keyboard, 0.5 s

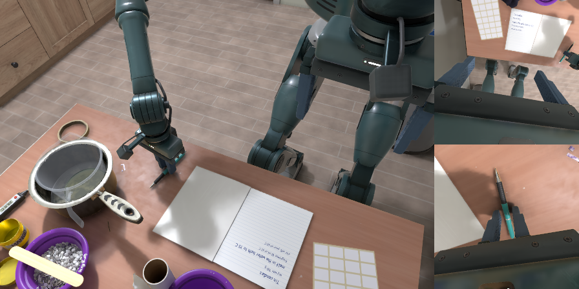R -171 661 469, 0 100 -1, -81 1 59, 22. L 145 296 264, 0 100 0, -86 0 52, 110. Camera 680, -5 78 63, 100 6 0

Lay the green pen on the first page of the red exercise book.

R> f11 s1
